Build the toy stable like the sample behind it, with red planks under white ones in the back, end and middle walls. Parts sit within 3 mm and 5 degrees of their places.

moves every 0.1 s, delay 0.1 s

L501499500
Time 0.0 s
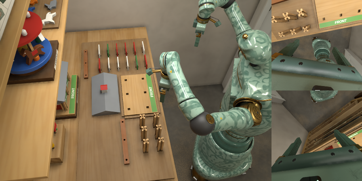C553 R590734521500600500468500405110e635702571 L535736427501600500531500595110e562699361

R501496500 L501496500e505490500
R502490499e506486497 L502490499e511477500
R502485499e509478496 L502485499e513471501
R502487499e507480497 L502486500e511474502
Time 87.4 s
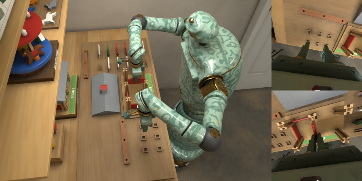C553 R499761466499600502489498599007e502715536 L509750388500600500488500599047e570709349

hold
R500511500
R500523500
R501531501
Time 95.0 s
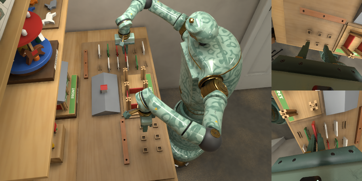C553 R483752508500600501401500490007e512705573 L509750388500600500488500599047e570709349

R503484447
R502486447
R502496449
R502506455
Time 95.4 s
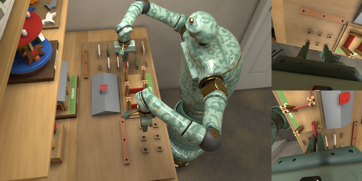C553 R484747486500600501401500490007e507701553 L509750388500600500488500599047e570709349

R501515471
R500519487
R500513498
hold
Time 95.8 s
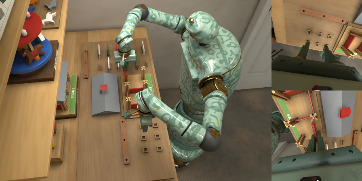C553 R484753477500600500401500490007e505705546 L509750388500600500489500599047e570709349

hold
hold
hold
hold
R500500501
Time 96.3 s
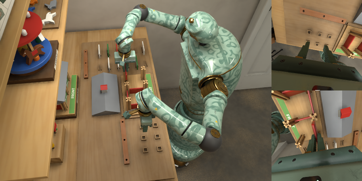C553 R484753478500600500401500490007e505705546 L509750388500600500488500599047e570709349

hold
R500500501
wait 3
R501502500
R501504500
R501504500499500499500
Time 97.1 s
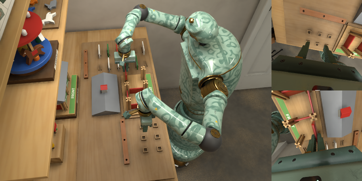C553 R484754478500600500401500490007e505706546 L509750388500600500488500599047e570709349

R501504500
R501504500
R501505500
R500505500
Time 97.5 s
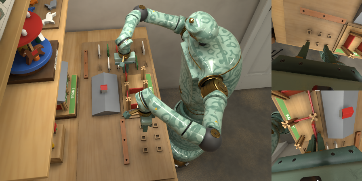C553 R484756478501600499401501490007e504707547 L509750388500600500488500599047e570709349

R500504501
R501504501
R501505500
R501505500
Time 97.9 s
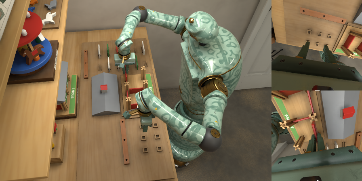C553 R484758478501600499401501490007e504709547 L509750388500600500488500599047e570709349

R501504500
R501504500
R501504500
hold
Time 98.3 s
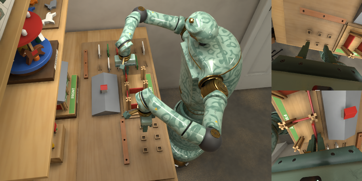C553 R484761478501600499401501489007e504710547 L509750388500600500488500599047e570709349

hold
hold
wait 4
R501511500
R501523500
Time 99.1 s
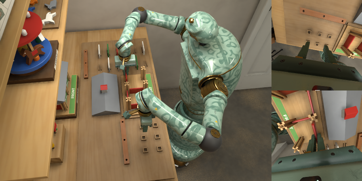C553 R484763478501600499401500490007e503711547 L509750388500600500488500599047e570709349

R501531500
R500533500500500501500
R501533500
R501530500
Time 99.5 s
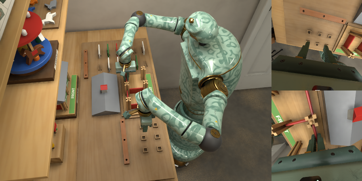C553 R484777478500600500401500490007e502719547 L509750388500600500488500599047e570709349

R501522500
R501514500
R501506500
hold
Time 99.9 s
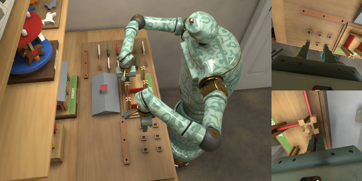C553 R484783478500600500401500489007e502723547 L509750388500600500488500599047e570709349

R501500501
hold
R501500501500500499523
hold
hold
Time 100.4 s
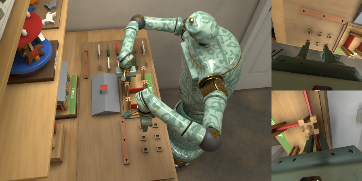C553 R484784478500600500401500489030e502723548 L509750388500600500488500599047e570709349

hold
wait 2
R501488500
R501475500
R500462501
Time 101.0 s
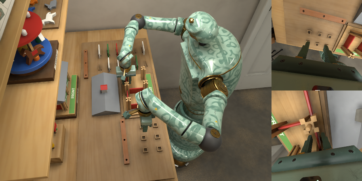C553 R485779478500600499401500489030e502720548 L509750388500600500488500599047e570709349

R499455504
R497455513
R495460525
R492474537
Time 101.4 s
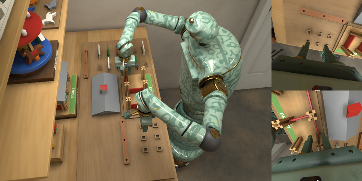C553 R483761483500600499401500489030e504709552 L509751388500600500488500599047e570709349

R490490545
R489503549
R489510549
R489512549
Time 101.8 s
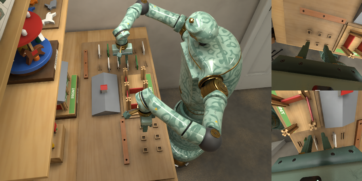C553 R478760503501600499401500489030e509709568 L509750388500600500488500599047e570709349

R489512549501500501500
R488512549
R489512549
R489512549
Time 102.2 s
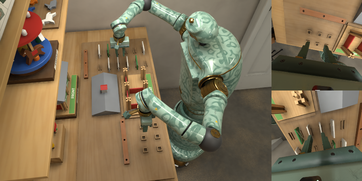C553 R473766524500600499401500489030e515712583 L509750388500600500488500599047e570709349

R489512548
R489513548
R489513548501499500500
R489514546
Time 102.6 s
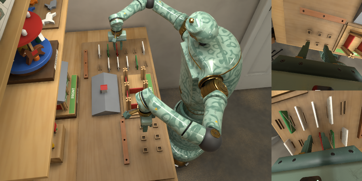C553 R469771544500600500401500489030e522715593 L509750388500600500488500599047e570709349

R490516542
R494517530
R497515517
R498508507
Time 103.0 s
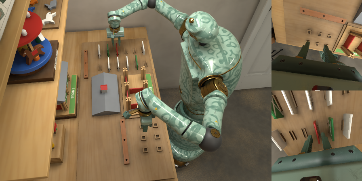C553 R465778557500600500401500488030e525719597 L509750388500600500488500599047e570709349

hold
R501500500
hold
R501501500
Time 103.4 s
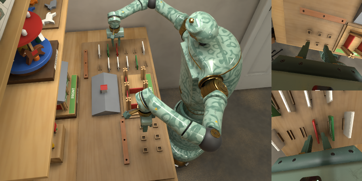C553 R465779558500600500401500488030e525719597 L509750388500600500488500599047e570709349

R501510499
R502519499500501500500
R502521500
R501517501
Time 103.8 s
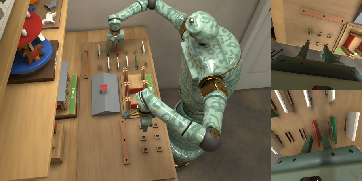C553 R466786558500600500401500489030e525722597 L509750388500600500488500599047e570709349

R501510500
hold
hold
R500499500500500500470
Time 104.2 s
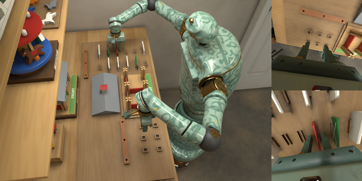C553 R466788558500600500401500489030e525723597 L509750388500600500488500599047e570709349

hold
hold
hold
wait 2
R501488500500502500500
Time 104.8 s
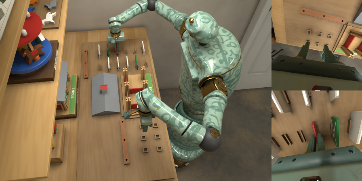C553 R466788558500600500401500489007e525723597 L509750388500600500488500599047e570709349

R501477499500504500500
R503469495500510500500
R506468489500515500500
R508471484500518500500
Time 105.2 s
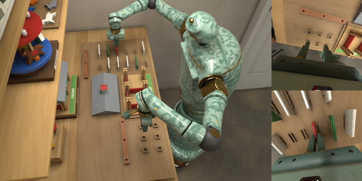C553 R467777556500600500400500503007e526719597 L509750388500600500488500599047e570709349

R509476481500518500500
R510480478500518500500
R511483476500518500500
R513485472499518500500
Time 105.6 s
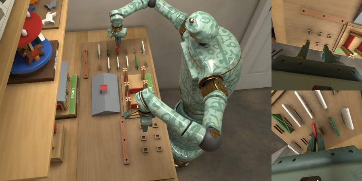C553 R471768547500600501404499530007e524715595 L509750388500600500488500599047e570709349

R514486470499518500500
R515486468500519499500
R515486467500519499500
R515487467500518500500
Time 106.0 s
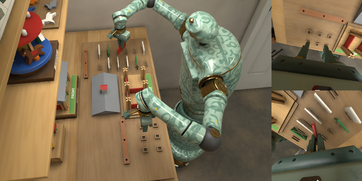C553 R477762533500600500416500555007e520713590 L509750388500600500488500599047e570709349

R516487467499518500500
R516487467499518500500
R516487467500519499500
R516487467500519499500
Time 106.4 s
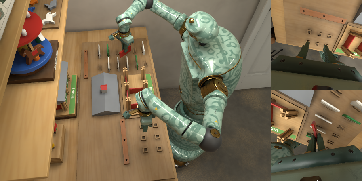C553 R483757519500600500434500575007e515711583 L509750388500600500488500599047e570709349

R515487467499518500500
R515487468499518500500
R514489470500519500500
R513491473500519500500
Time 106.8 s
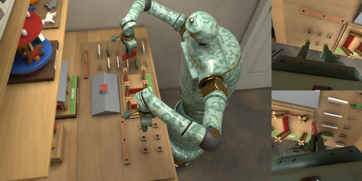C553 R490752506500600500457500590007e511709573 L509750388500600500488500599047e570709349

R512494475500518499500
R512497476499517499500
R511502477499516500500
R508508484500513500500
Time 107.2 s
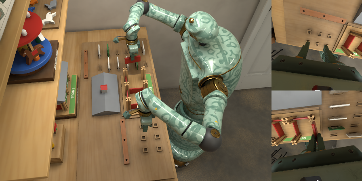C553 R494750495500600500481500598007e507709565 L509750388500600500488500599047e570709349

R504511492500509500500
R501508498
hold
hold
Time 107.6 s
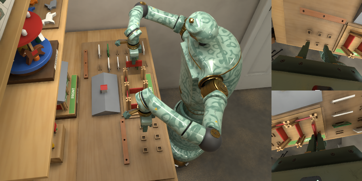C553 R495754493500600500489500599007e506712563 L509750388500600500488500599047e570709349

hold
R501500500
R501502500
R502504500500500501500
R502504500
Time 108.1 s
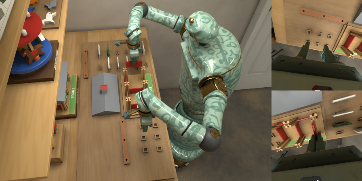C553 R495755493500600500489500599007e506712563 L509750388500600500488500599047e570709349

R501504500
R500505500
R500505500
R501504501
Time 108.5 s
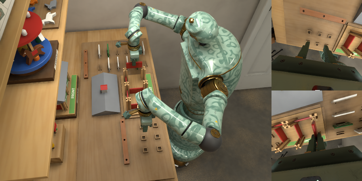C553 R495757493499600500489500599007e506714563 L509750388500600500488500599047e570709349

R501504501
R501505500
R500505500
R500504500
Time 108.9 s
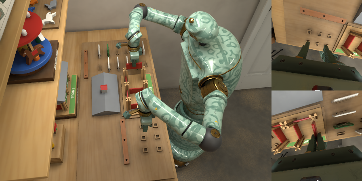C553 R496759493499600500489500599007e506715563 L509750388500600500488500599047e570709349

R501504500
R501504500
R501504500
hold
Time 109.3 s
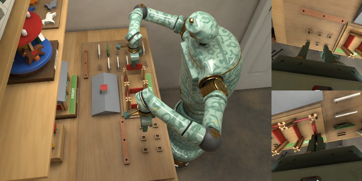C553 R496761493499600500489500599007e505716564 L509750388500600500488500599047e570709349

R500501500
hold
hold
R501511500
R501523500
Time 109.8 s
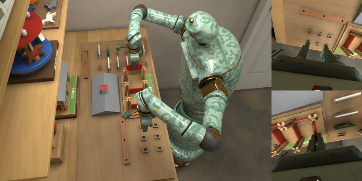C553 R495762493499600500489500599007e505717564 L509750388500600500488500599047e570709349

R501530501
R500532501
R501533500
R501531500
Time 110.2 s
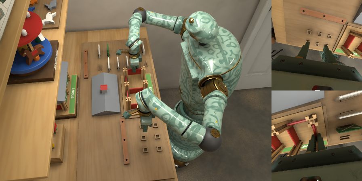C553 R496775493500600500489500599007e505726564 L509750388500600500488500599047e570709349

R500523500
R500514500
R501506500
hold
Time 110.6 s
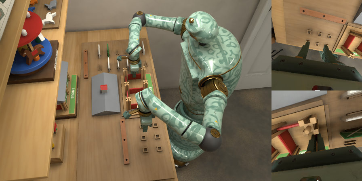C553 R496784493500600500489500599007e505730564 L509750388500600500488500599047e570709349

hold
R500500500
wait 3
R500500500500500500523
hold
R501499500
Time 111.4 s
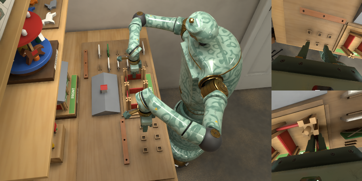C553 R496784493500600500489500599030e505730564 L509750388500600500488500599047e570709349

hold
hold
hold
R500489501
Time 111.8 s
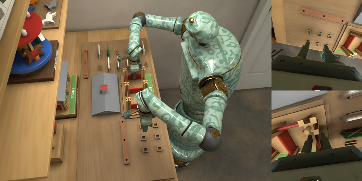C553 R496784493500600500489500599030e504730564 L509750388500600500488500599047e570709349

R501479501500498500500
R501475501500491500500
R501476501500485500500
R501479503501482500500
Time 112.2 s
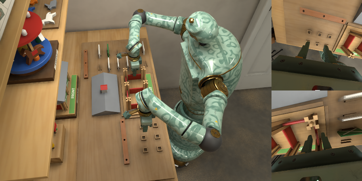C553 R496774493499600500477500597030e505724565 L509750388500600500488500599047e570709349

R501482505501481500500
R501484507500481500500
R501485508500482500500
R502488509500482500500
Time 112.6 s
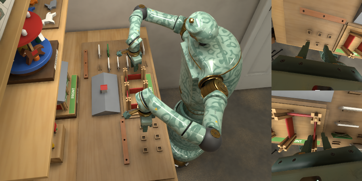C553 R496767496499600500452499588030e506717567 L509750388500600500488500599047e570709349

R502491511500481500500
R502494513500481500500
R502497515500482500500
R502499517500482500500
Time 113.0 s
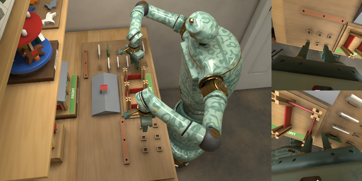C553 R497765501499600500429500571030e509714572 L509750388500600500488500599047e570709349

R503501518500481500500
R503504520500481500500
R503506521501482500500
R503508522501482500500
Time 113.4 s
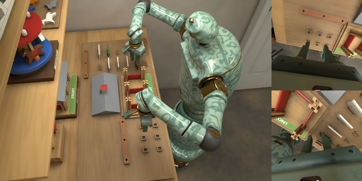C553 R498766509500600500413500549030e513714580 L509750388500600500488500599047e570709349

R503509522500482500500
R503509521500481500500
R502509519500481500500
R502509517501482500500
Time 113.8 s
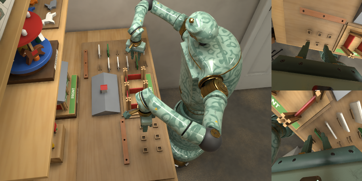C553 R499770518500600500403500523030e518716588 L509750388500600500488500599047e570709349

R502509516501482500500
R503511518500483500500
R503513520500484500500
R502515516500487500500
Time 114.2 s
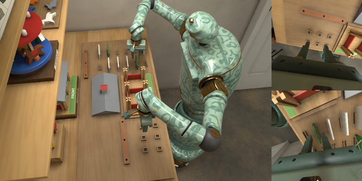C553 R500775526500600500400500497030e523718594 L509750388500600500488500599047e570709349

R501513509500492500500
R501508504500496500500
hold
hold
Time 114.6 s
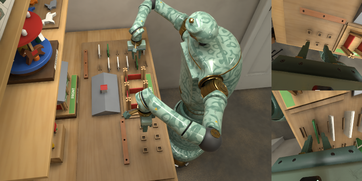C553 R500779528500600500401500489030e524720596 L509750388500600500488500599047e570709349

hold
R501510499
R501519499
R501521500
R501517500
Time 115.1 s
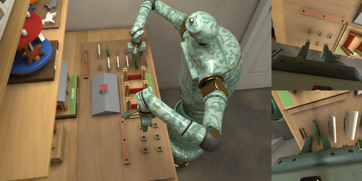C553 R500784528500600500401500489030e524723596 L509750388500600500488500599047e570709349

R501510500
hold
hold
R500499500501500500470
